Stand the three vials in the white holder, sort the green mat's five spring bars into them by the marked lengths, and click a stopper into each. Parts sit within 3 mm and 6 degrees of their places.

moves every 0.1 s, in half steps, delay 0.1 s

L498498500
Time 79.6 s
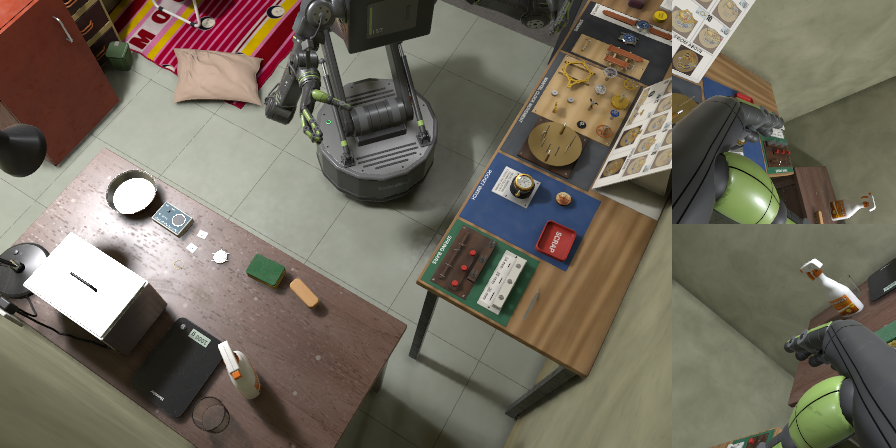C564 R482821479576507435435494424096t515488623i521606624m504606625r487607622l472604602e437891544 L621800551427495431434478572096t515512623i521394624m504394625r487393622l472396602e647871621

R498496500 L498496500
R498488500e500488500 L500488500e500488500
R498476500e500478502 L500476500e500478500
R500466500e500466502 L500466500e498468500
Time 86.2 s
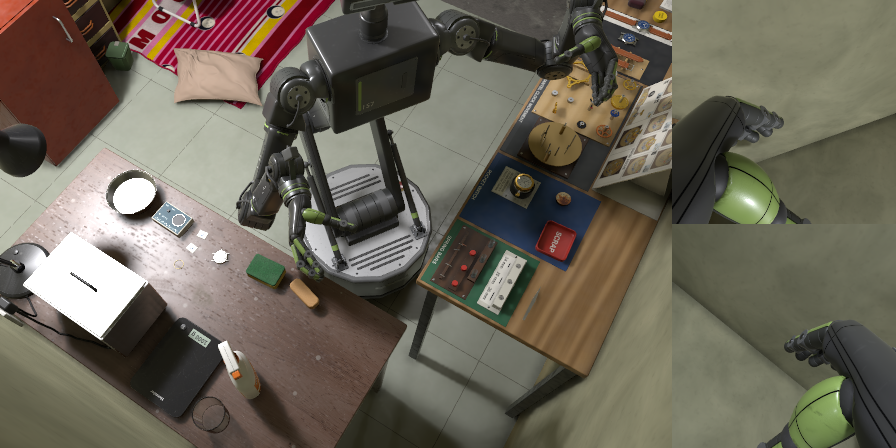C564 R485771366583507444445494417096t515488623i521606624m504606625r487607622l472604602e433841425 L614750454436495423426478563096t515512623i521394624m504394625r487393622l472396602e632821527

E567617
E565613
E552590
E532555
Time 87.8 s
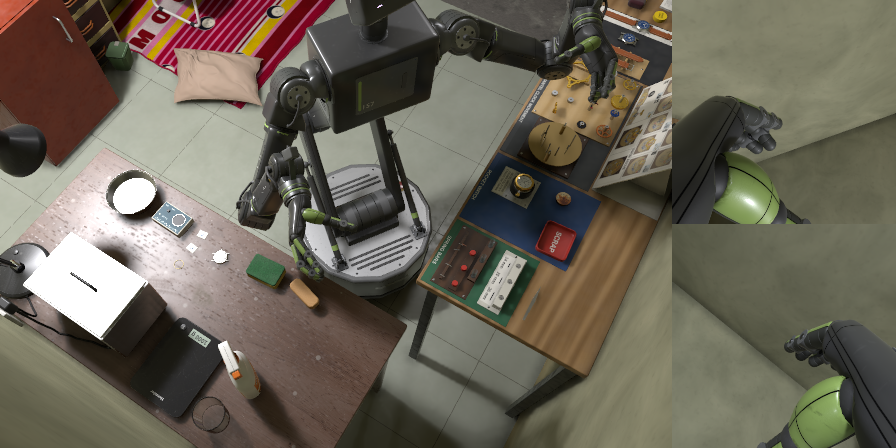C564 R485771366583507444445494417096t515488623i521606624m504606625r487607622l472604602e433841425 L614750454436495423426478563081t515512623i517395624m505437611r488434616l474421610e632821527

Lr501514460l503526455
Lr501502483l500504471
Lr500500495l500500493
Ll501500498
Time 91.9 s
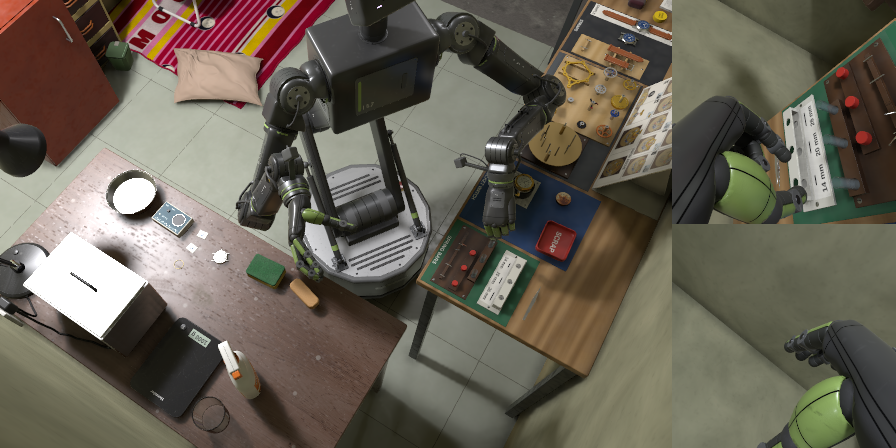C564 R485771366583507444445494417096t515488623i521606624m504606625r487607622l472604602e433841425 L587855415531594484532506595014t515474625i515433625m506457575r490460566l479461560e624831504

L494518498502508487500
L499506502501504496500
hold
hold
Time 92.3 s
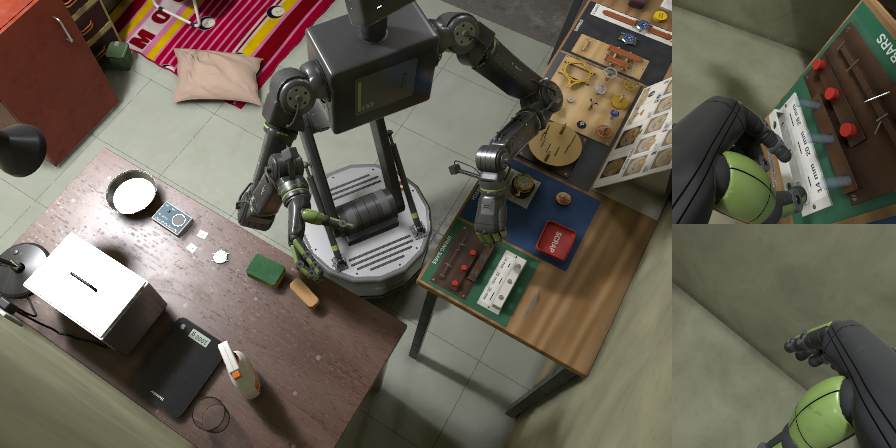C564 R485771366583507444445494417096t515488623i521606624m504606625r487607622l472604602e433841425 L586860414539590484539500592014t515474625i515433625m506457575r490460566l479461560e623832502

hold
hold
hold
L500496503
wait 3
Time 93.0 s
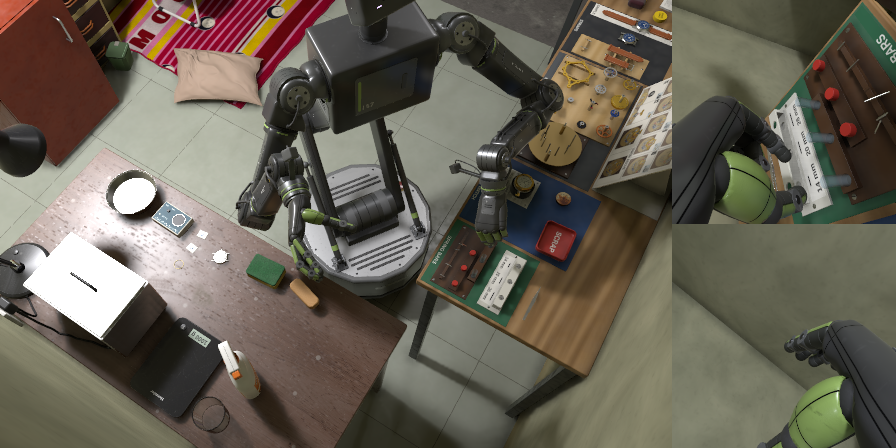C564 R485771366583507444445494417096t515488623i521606624m504606625r487607622l472604602e433841425 L587860414539591484539500592014t515474625i515433625m506457575r490460566l479461560e623832502

L503514507t500499500i500501500
L505528511
L505536513499498502500
L506536512t500499500i500501500
L504534508t501494499i501506499m500500499r500500499l500499499
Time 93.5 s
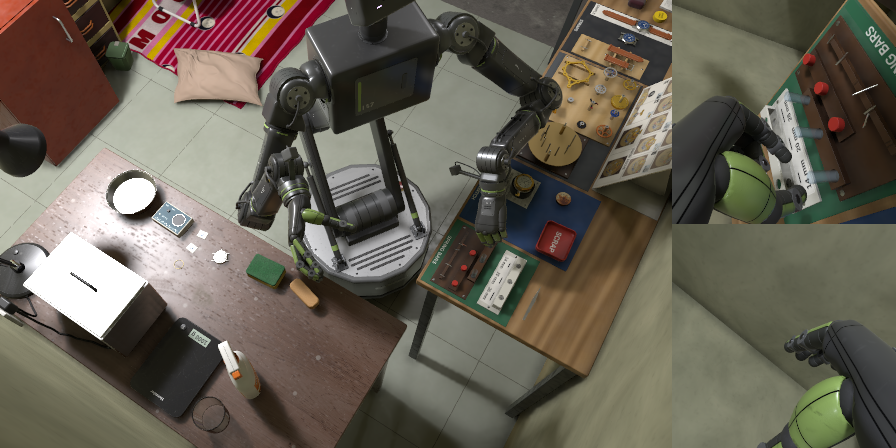C564 R485771366583507444445494417096t515488623i521606624m504606625r487607622l472604602e433841425 L588865416539591484538500592012t515473625i515434626m506457575r490460566l479461560e623833506

L501526506t500499500i500501500r500499500l500499500
L500514503t500499500r500500501
Lr500500501
L499498502m500500501
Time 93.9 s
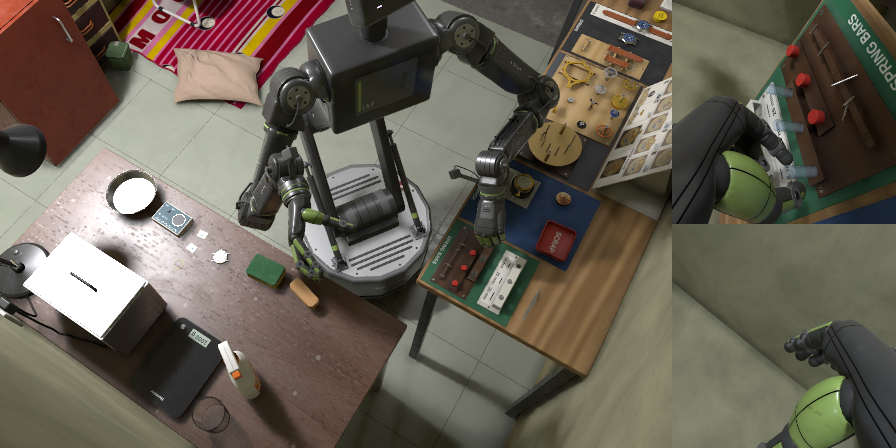C564 R485771366583507444445494417096t515488623i521606624m504606625r487607622l472604602e433841425 L588871416538591484538501592009t515470624i515436625m507457574r490460566l479461560e622835508

Lt500495500i500505500
hold
Lt500495500i501505500
Lt500495500i501506500
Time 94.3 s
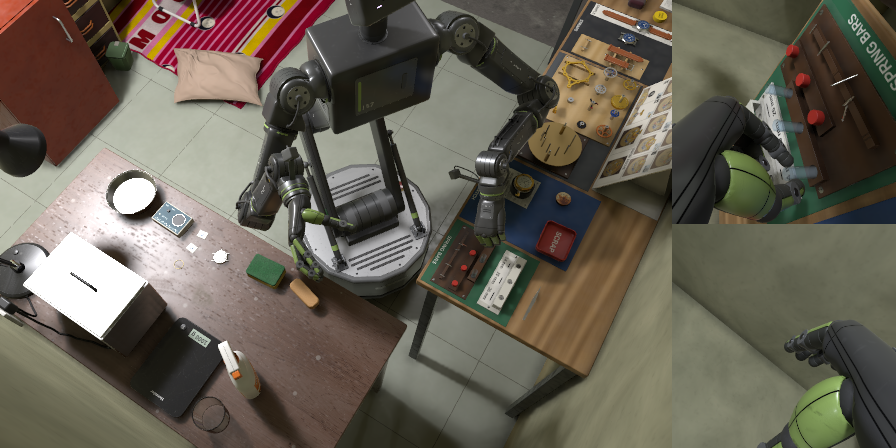C564 R485771366583507444445494417096t515488623i521606624m504606625r487607622l472604602e433841425 L588871416538591484538501592003t515466625i516440626m507457575r490460566l479460560e622835508

Lt500497500i501504500
Lt500496498i500505498m500500499r500500499l500500499
Lt501493497i501508497m500500497r500500497l500500497
Li501507497
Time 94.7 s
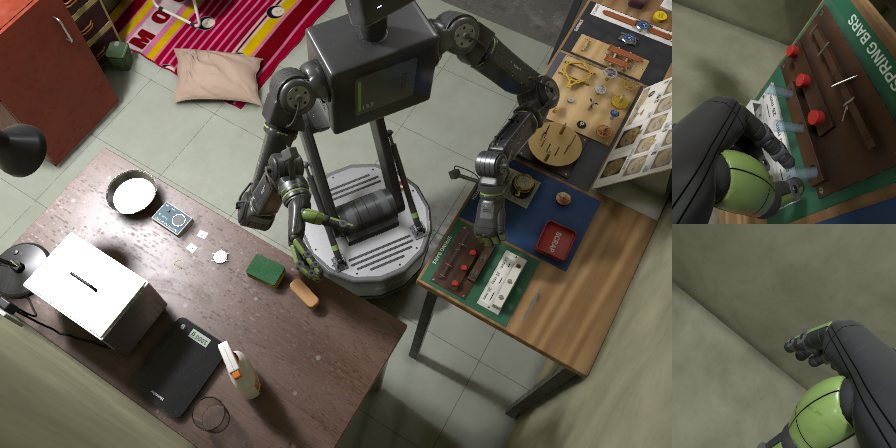C564 R485771366583507444445494417096t515488623i521606624m504606625r487607622l472604602e433841425 L588871416538591484538501592001t515466624i516442625m507457574r490460565l478460559e622835508

Lt501491498i501508498m500500497r500500497l501500497
Lm500500497r500500497l501499498
Lm500500497l501499498
Li502509497m500500497r500500497l500500498
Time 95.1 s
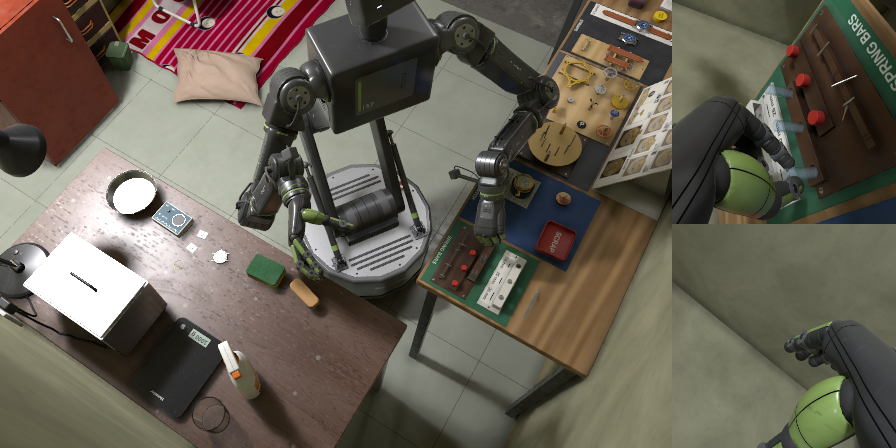C564 R485771366583507444445494417096t515488623i521606624m504606625r487607622l472604602e433841425 L588871416538591484538501592000t515465624i516442626m507457570r490460562l479460556e622835508

Lt501491497m500500497r500500497l500500498
Lt500493498i501507498r500500498
Lt500498499i500502499m500500501r500500501l500499500
Lt500501500i499499500l500500501
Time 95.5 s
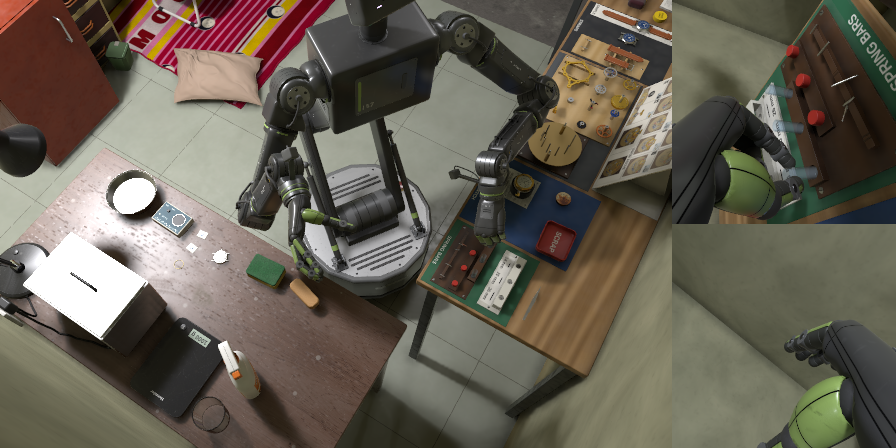C564 R485771366583507444445494417096t515488623i521606624m504606625r487607622l472604602e433841425 L588871416538591484538501592001t515465624i516442626m507456567r490460559l479460554e622835508

Lt500503500i499497500
Lt500505500i499495500
Lt500506500i499493500m500500502r500500502l500500502
Lt500503500i499496500
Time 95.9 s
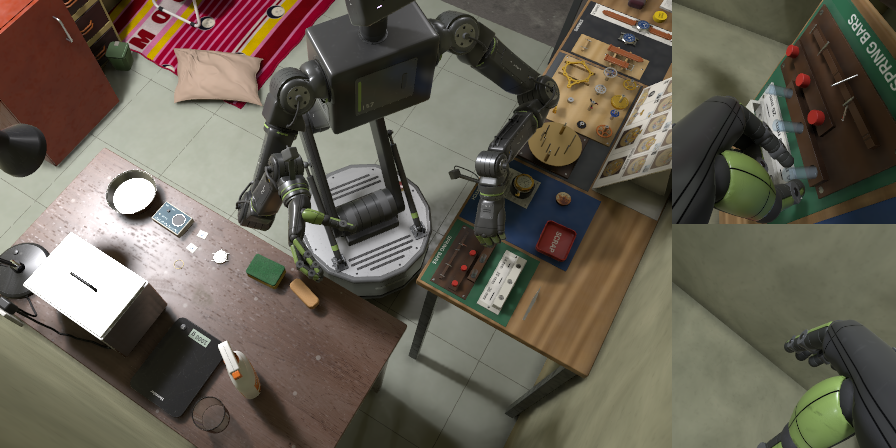C564 R485771366583507444445494417096t515488623i521606624m504606625r487607622l472604602e433841425 L588871416538591484538501592008t515470624i515437626m507456569r490460561l478460555e622835508

Li500498500m500500502r500500502
Lm499500502r500500502l500500502
L502498501m499500502r500500502
L503498500t500494500i501506500m500500503r500500503l501501503
Lt500495500m500500502
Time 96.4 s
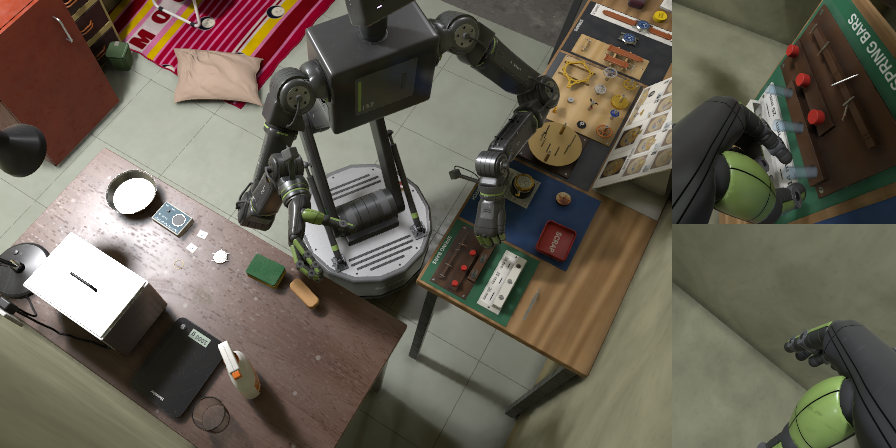C564 R485771366583507444445494417096t515488623i521606624m504606625r487607622l472604602e433841425 L588871416539591484538501592009t515470624i515436626m506457573r490460565l478460558e622835508

L500498500t500495500i500506500
Lt500495500i500506500
Lt500498499i500503499
Lt500494498i501507497m500500499r500499499l500500499
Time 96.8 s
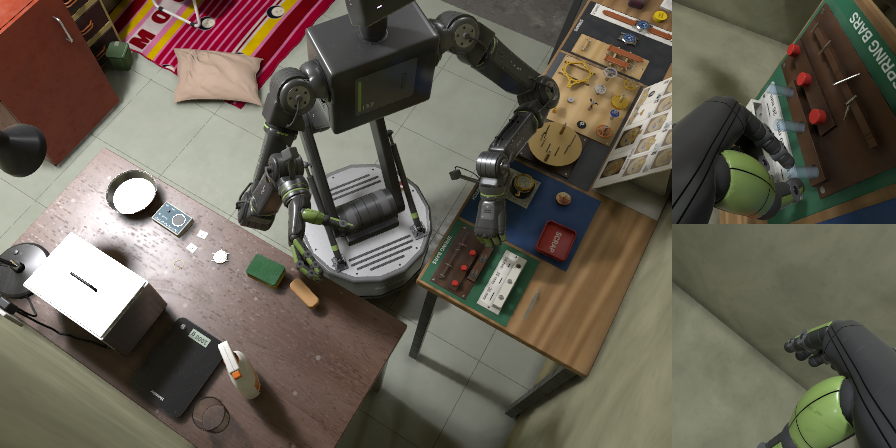C564 R485771366583507444445494417096t515488623i521606624m504606625r487607622l472604602e433841425 L588871416539591484538501592002t515466625i515441627m506457574r490460566l479461560e622835508

Lt501492497i502510496m500500497r500500497l500500497
Lt501491497i502509497
Lm500500497r500500497
Lm500500497r500500497l501499498
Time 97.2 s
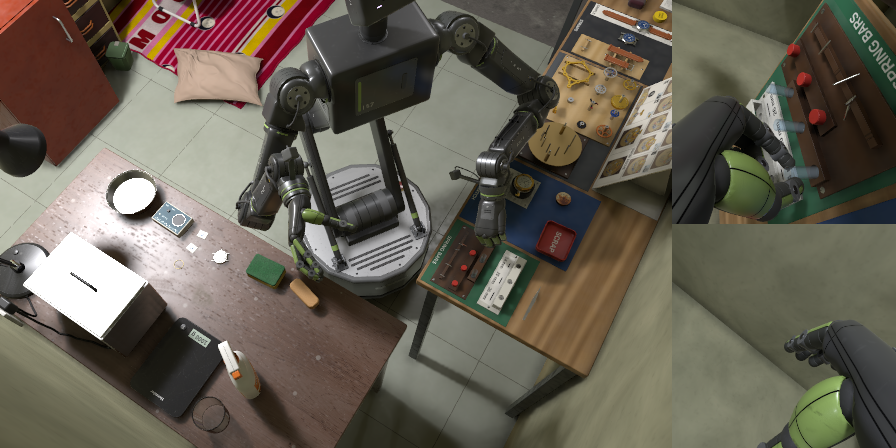C564 R485771366583507444445494417096t515488623i521606624m504606625r487607622l472604602e433841425 L588871416538591484538501592001t515465624i516442625m506456571r490460563l479461557e622835508

Li501509497m500500497l501499498
L500494503m500500497r500500497l501499498
L503474500m500500497r500500497l500500498
L511454495502500501500
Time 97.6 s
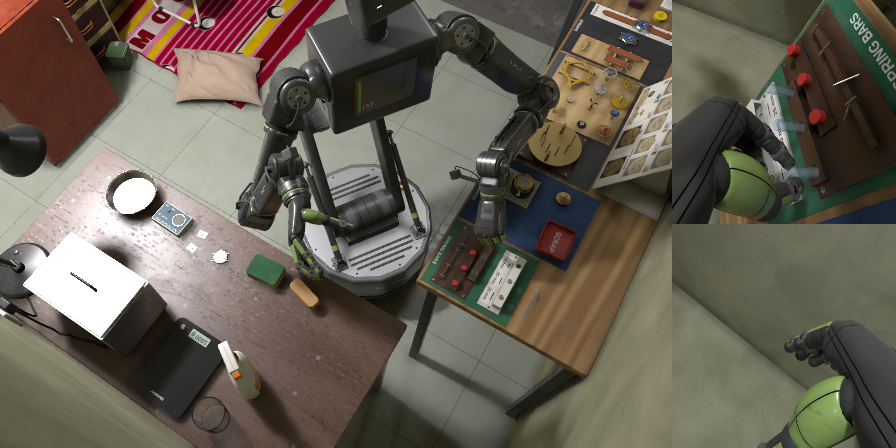C564 R485771366583507444445494417096t515488623i521606624m504606625r487607622l472604602e433841425 L588870416538591484538501592001t515465624i516442625m506456568r491460560l479460555e622835508

L534456475510500507500m500500497r500499497l500500498
L560470456518500513500
L573482444520500517500m500500497r499499498l500499498
L572494446520500517500
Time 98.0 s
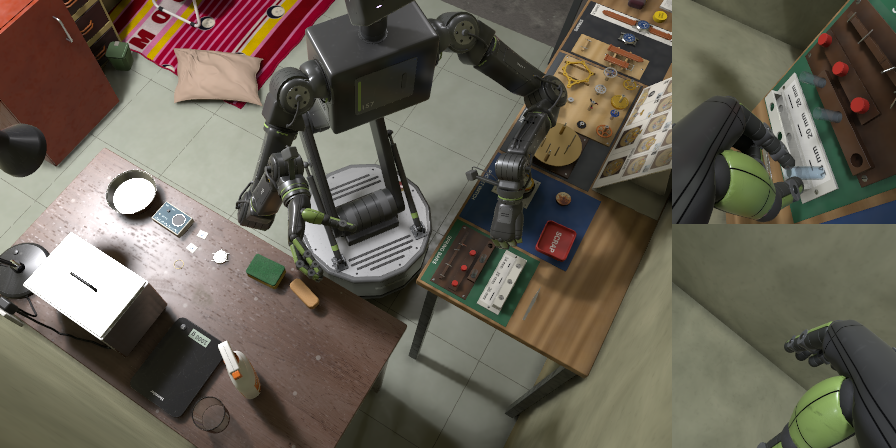C564 R485771366583507444445494417096t515488623i521606624m504606625r487607622l472604602e433841425 L599862408531595494538494592001t515465624i516442625m506456565r491459557l479459552e625828500

L556504458514500512500
L537510475508500506500m500499499r500498499l500499499
L517508490
hold
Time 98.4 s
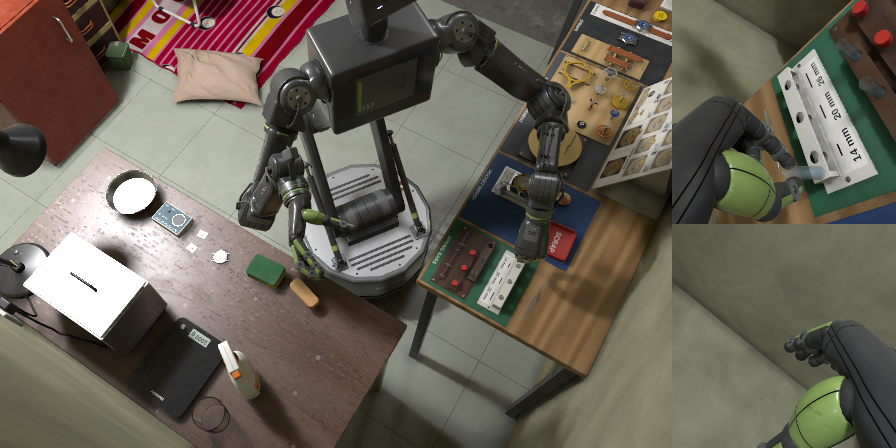C564 R485771366583507444445494417096t515488623i521606624m504606625r487607622l472604602e433841425 L608864401525597501539489591002t515465624i516442625m506455563r490458556l478458551e624825495

hold
hold
L490496490496500499500
L481494482493500500500
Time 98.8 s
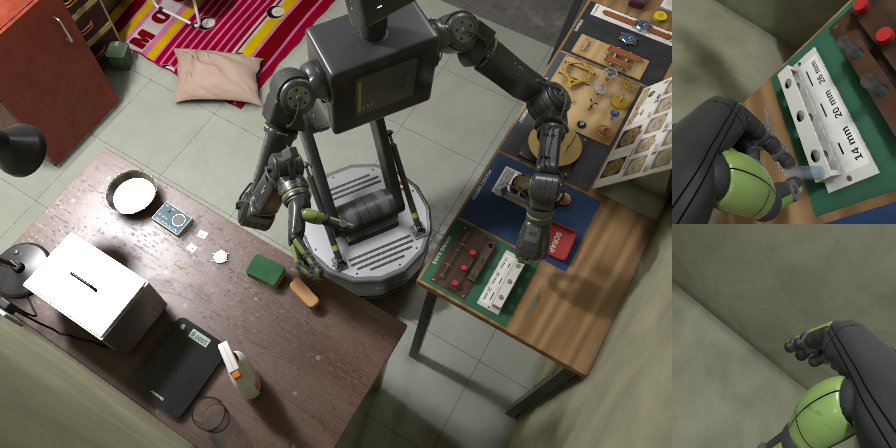C564 R485771366583507444445494417096t515488623i521606624m504606625r487607622l472604602e433841425 L607864401526597500539490592002t515465624i516442625m506455563r490457556l478458551e624826494

L484494484493500500500
L493496493
L500502497
L501506498
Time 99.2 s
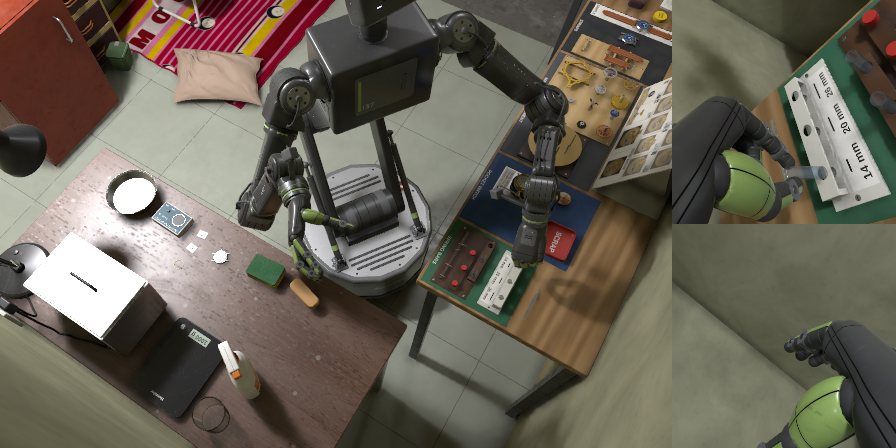C564 R485771365583507444445494417096t515488623i521606624m504606625r487607622l472604602e433841425 L605864398526597497539493592002t515465624i516442625m506455563r490457556l478458551e623826493

L502506501497500498500
L498504503492500494500
L494502508485500490500
L492502511480500483500
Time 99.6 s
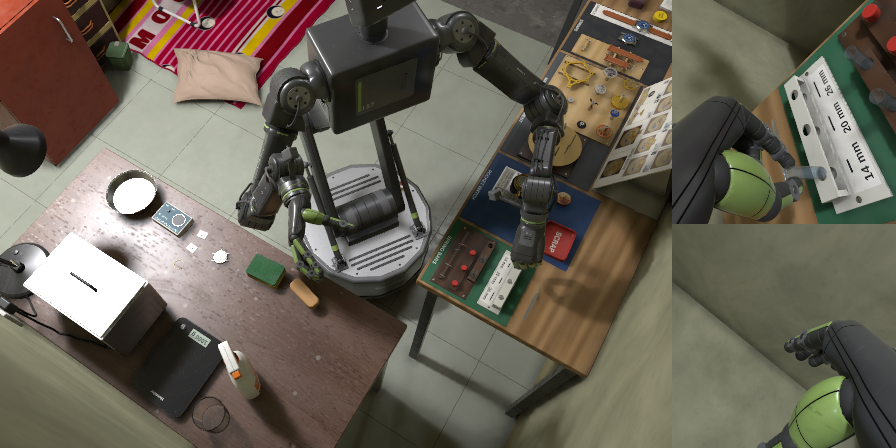C564 R485771365583507444445494417096t515488623i521606624m504606625r487607622l472604602e433841425 L605865398530595491539496592002t515465624i516442625m506455563r490457556l478458551e623828495

L491500513478500482500
L492500511482500487500
L497500508490500493500
hold
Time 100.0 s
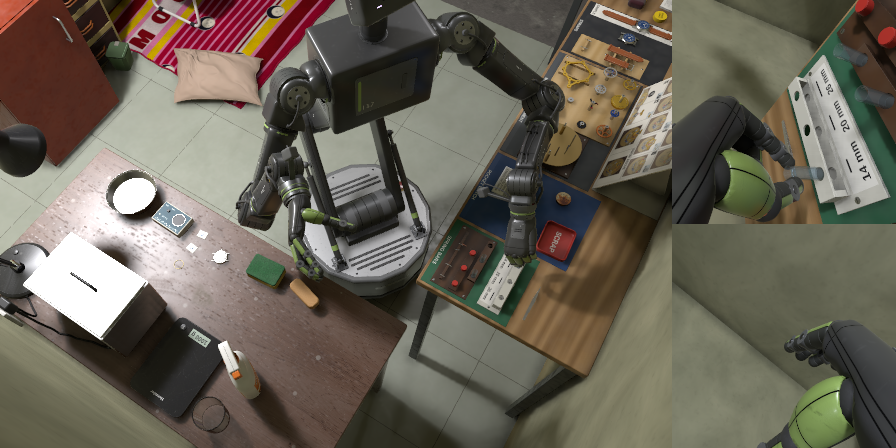C564 R485771366583507444445494417096t515488623i521606624m504606625r487607622l472604602e433841425 L604866400539590480538504592002t515465624i516442625m506455563r490457556l478458551e623831501

hold
hold
L499510502
L500520500
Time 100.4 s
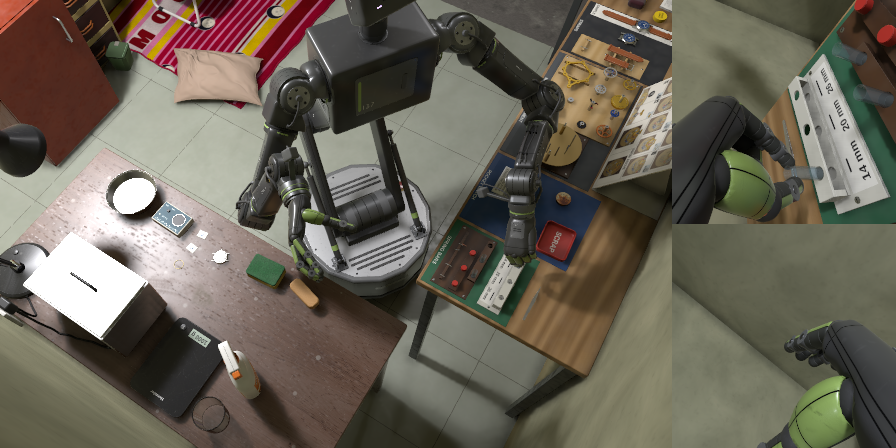C564 R485771366583507444445494417096t515488623i521606624m504606625r487607622l472604602e433841425 L604866399539590480538504592002t515465624i516442625m506455563r490457556l478458551e623831501

L499522502503498500500
L499514502
L500506503500500500500
hold
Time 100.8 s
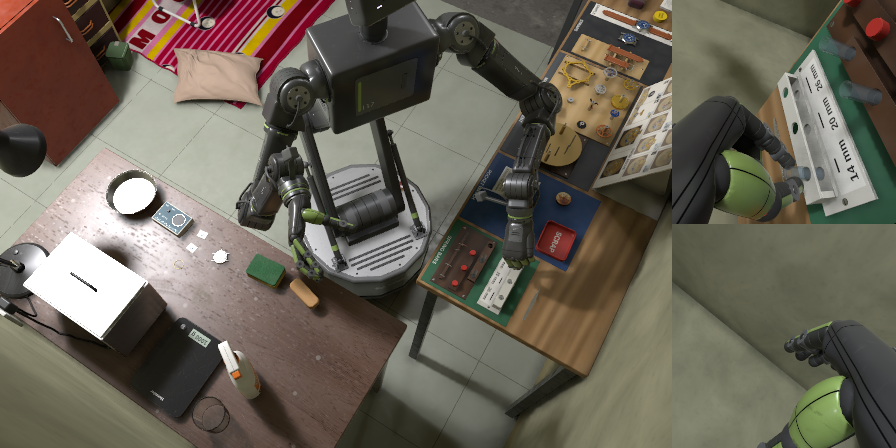C564 R485771366583507444445494417096t515488623i521606624m504606625r487607622l472604602e433841425 L604870399539590481538503593002t515465624i516442625m506455563r490457556l478458551e622833501

L500498503
hold
hold
hold
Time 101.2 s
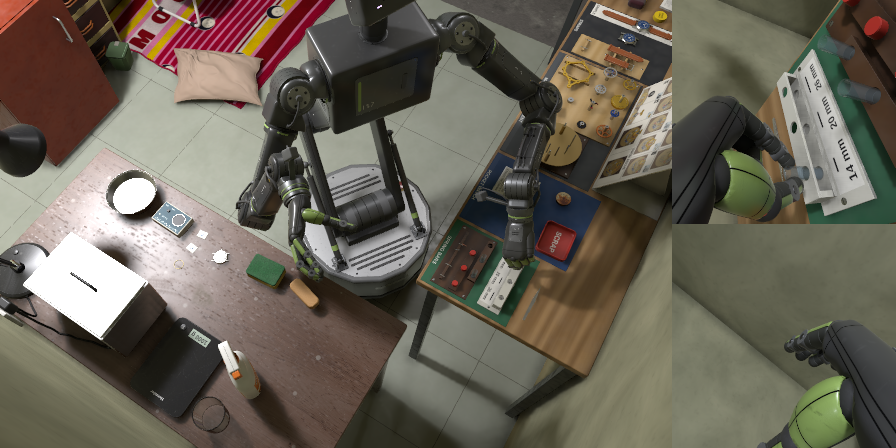C564 R485771366583507444445494417096t515488623i521606624m504606625r487607622l472604602e433841425 L604870399539590481538503592002t515465624i516442625m506455563r490457556l478458551e622833501

Lt501494499i501507498
Lt500498499i500502499
Lt500501500i500499500
Lt500503500i500497500
Lt500505500i500495500
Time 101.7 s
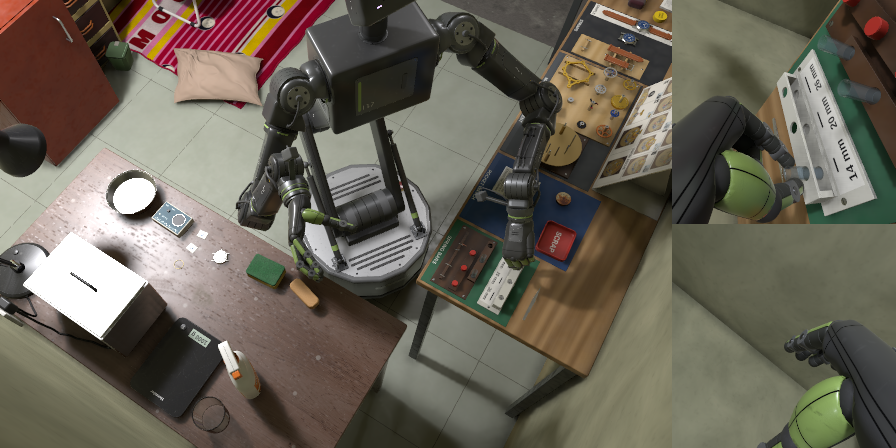C564 R485771366583507444445494417096t515488623i521606624m504606625r487607622l472604602e433841425 L604870399539590481538503592004t515467624i516441626m506455563r490457556l478458551e622833501

Lt500507500i499493500m500502503r500500503l500502504
Lt500504500i499495500m500503505r500501504l500501503
Lm500500506r500502507l501502506
L499496502t500501500i500499500m500500504r500501504l500500503
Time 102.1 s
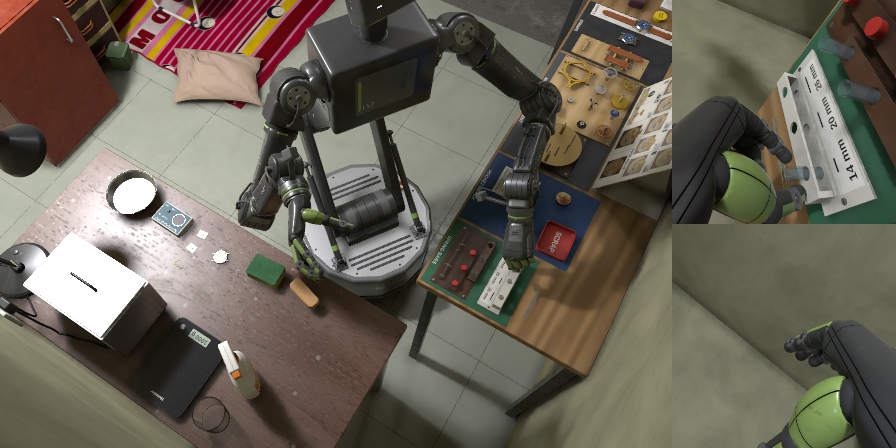C564 R485771366583507444445494417096t515488623i521606624m504606625r487607622l472604602e433841425 L604870399539590481538503592012t515472624i515434626m506457567r490458560l478459554e622833501

L498480503i500499500m500500503r500499504l500500503
L490462503m500500502r500500502l500500502
L464468509m500500502r500500502
L434484517502500501500m500500502
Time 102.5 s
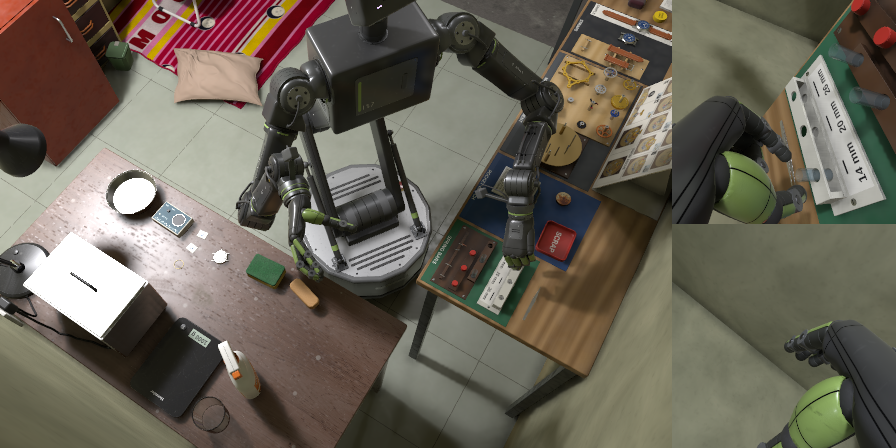C564 R485771366583507444445494417096t515488623i521606624m504606625r487607622l472604602e433841425 L603865400539590481538503592013t515473624i515433626m507457570r490458564l478460558e623831500

L418498523504500501500m500500502r500501501l500500501
L418500523m500500502r500501501
L432502521503500500500m500500502r500501501
L451500514502500501500r500500501l501501501
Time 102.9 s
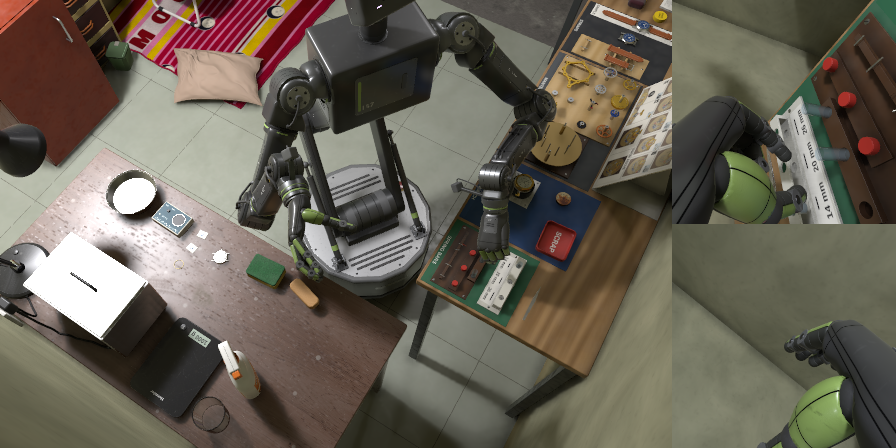C564 R485771366583507444445494417096t515488623i521606624m504606625r487607622l472604602e433841425 L585865404539591483538501593013t515473624i515433626m507457573r490460565l478460559e617836496

L474500509m500499502
hold
hold
hold
L500508500t500498500i500503499
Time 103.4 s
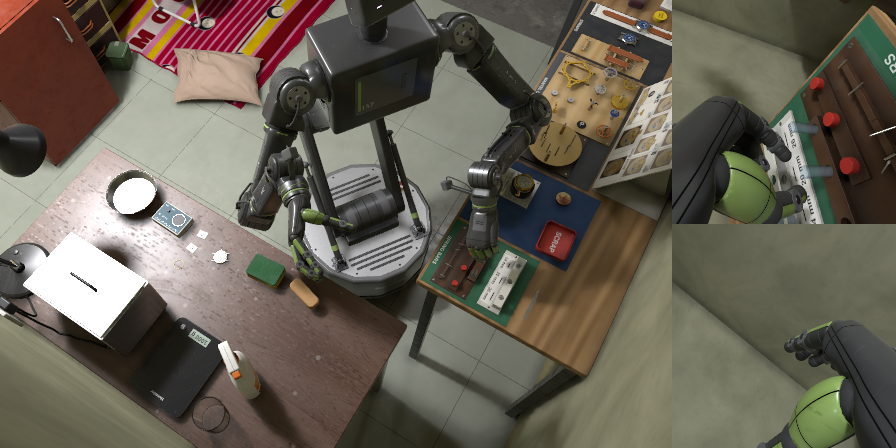C564 R485771366583507444445494417096t515488623i521606624m504606625r487607622l472604602e433841425 L581866405538591483538501592014t515473624i515433626m507456574r490459566l479461560e616837495

L500520500t501494499i501507498m500500498r500500498l500500498
L500524503t500499500i500502500m499500500r499500500l500500499
L502520501t500496499i500504499m500500498r500500499l500500499
L502512501t500501501i499498501m500500501r500500501l500500501
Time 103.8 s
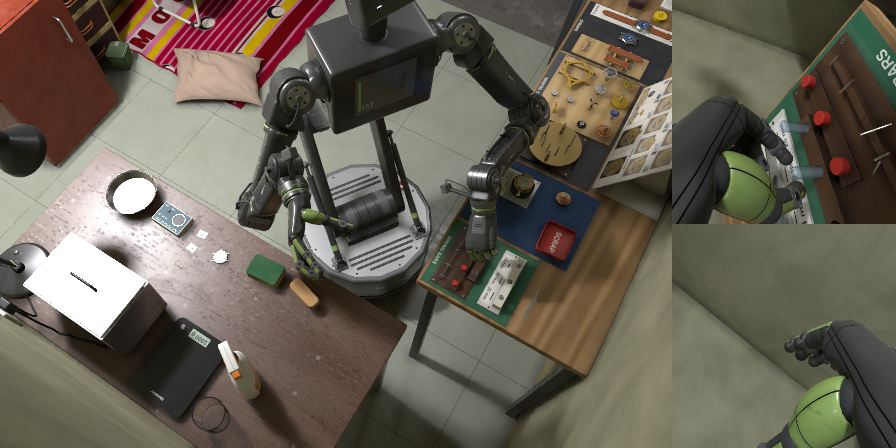C564 R485771366583507444445494417096t515488623i521606624m504606625r487607622l472604602e433841425 L581870405538591484538501592008t515470624i516437625m506456574r490460565l479461558e615839496

Lt500498500i500501500
Lt500502501i500497501
Lt500496499i500503499m500500499
Lt500496500i500503500m499500500
hold
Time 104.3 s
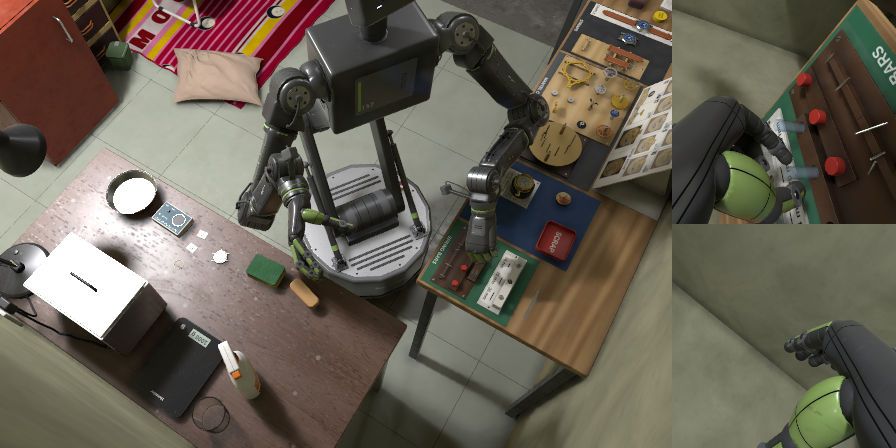C564 R485771366583507444445494417096t515488623i521606624m504606625r487607622l472604602e433841425 L581871405538591483538501592007t515468624i516437625m507456574r490460566l479461559e615839497

Li500502501m500500501
Lt500497500i500503500
Li500504500
Lt499500500i500502500
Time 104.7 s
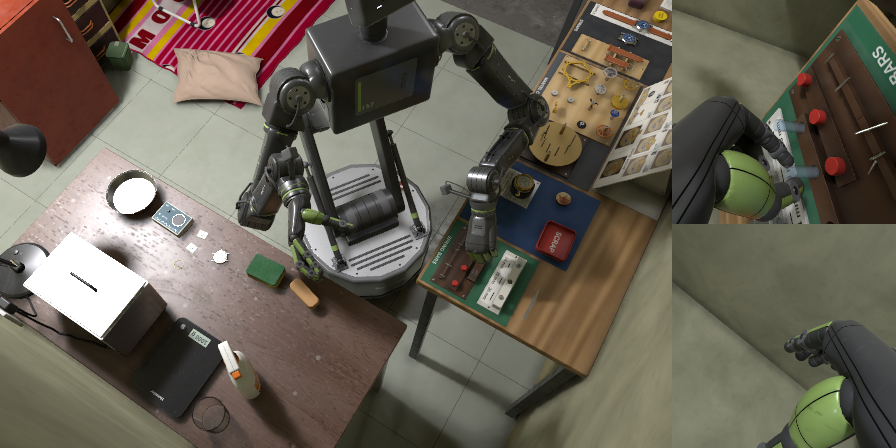C564 R485771366583507444445494417096t515488623i521606624m504606625r487607622l472604602e433841425 L581871405538591483538501592002t515465624i516440626m506457574r490460566l479461559e615839497

Lt500496498i501505498m500500499r500500499l500500499
Lt501492497i502508497m500500497r500500497l501500497
hold
Lt501492498i501507498m500500497r500500497
